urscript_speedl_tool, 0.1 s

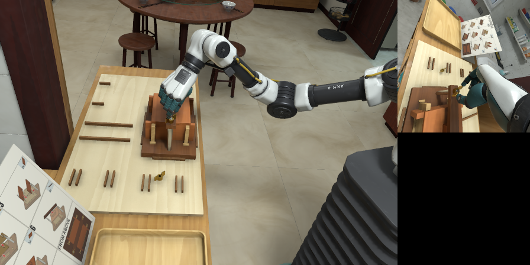R -16 588 811, -21 97 10, -46 -1 -89, 12, tips 15 28 125, 15 67 126, 6 44 74, -10 40 66, -21 39 60. Base. Camera 777, 7 63 77, 99 -10 0

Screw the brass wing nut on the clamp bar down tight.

speedl(in_tool([-0.007, 0.003, 0.006, -0.14, -0.06, -0.70]), a=5)
rq_move(222)
set_thumb([0.000, 0.000, 0.000])
set_index([0.000, 0.000, 0.000])
set_middle([0.000, 0.000, 0.000])
set_ring([0.000, 0.000, 0.000])
set_little([0.000, 0.000, 0.000])
set_base([0.000, 0.000, 0.00])
